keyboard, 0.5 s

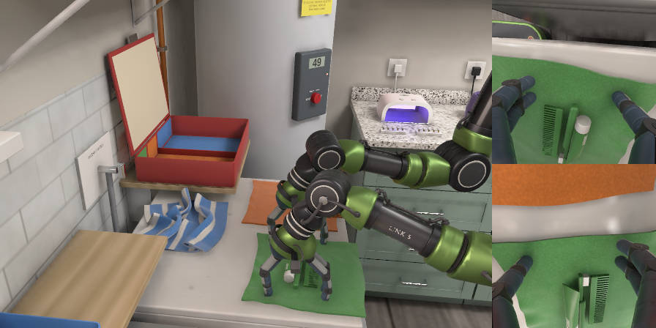R 133 604 880, 11 99 -2, 99 -11 -13, 106, tips 0 -62 145, 12 61 147, -12 61 147. L 110 604 689, 12 99 -2, -98 12 13, 98, tips 0 58 146, 12 -57 147, -12 -56 146. Base. Camera 628, 0 42 91, 100 -1 0

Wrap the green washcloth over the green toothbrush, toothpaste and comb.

R> a2 r17 s1 j1 x1 thumb 0 3 0 L> d1 r18 s1 i1 j1 thumb 0 -2 0
